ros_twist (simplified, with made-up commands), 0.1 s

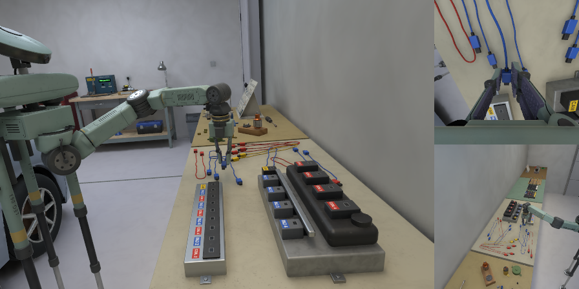R 779 206 87, 0 5 -100, 100 9 0, 18. Base. Camera 1067 -760 447, -29 91 -29, 96 28 -8

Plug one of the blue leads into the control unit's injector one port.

twist: {linear: {x: 0.004, y: -0.069, z: 0.048}, angular: {x: 0.45, y: 0.00, z: -0.55}}
gripper: {position: 0.000}
cmd_vel: {linear: {x: 0.000, y: 0.000}, angular: {z: 0.00}}
